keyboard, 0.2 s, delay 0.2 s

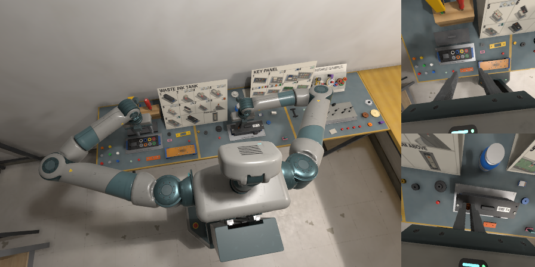R 232 1175 532, 0 100 0, 99 0 16, 12. L -304 1004 418, 0 100 1, 98 0 18, 62. Base. Camera 1265, -1 92 38, 100 1 0

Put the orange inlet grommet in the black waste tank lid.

R> f5 x12
